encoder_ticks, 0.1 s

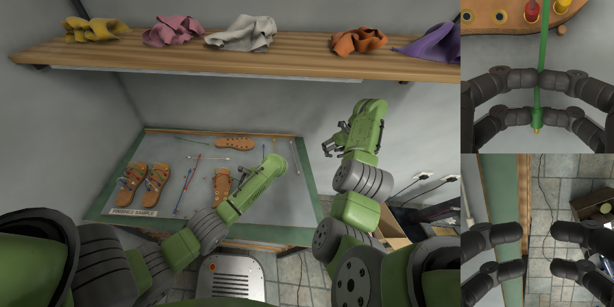R joints 27 36 54 12 135 126 -162, 596 -458 150, 1 0 -100, 0 -100 0, 21, tips 18 -18 131, 18 18 131, -18 19 131, -18 -19 131. L joints -44 4 53 44 100 142 -32, 463 -38 44, 14 40 -91, 97 -25 4, 0, tips 18 7 130, 18 -6 130, -18 -10 129, -18 10 129. Torso joints 713. Base. Camera 110 2 733, 62 4 -78, 6 -100 0
2354,2452,2662,2188,3589,3486,207,21,18,-18,131,18,18,131,-18,19,131,-18,-19,131,1546,2096,2647,2553,3186,3669,1683,0,18,7,130,18,-6,130,-18,-10,129,-18,10,129,713,0,0,2048

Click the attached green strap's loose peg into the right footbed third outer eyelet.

2354,2451,2663,2188,3589,3486,207,21,18,-19,131,18,19,130,-18,19,131,-18,-20,131,1492,2013,2763,2538,3041,3687,1598,0,18,-18,108,18,30,92,-18,24,97,-18,-24,97,713,0,0,2048
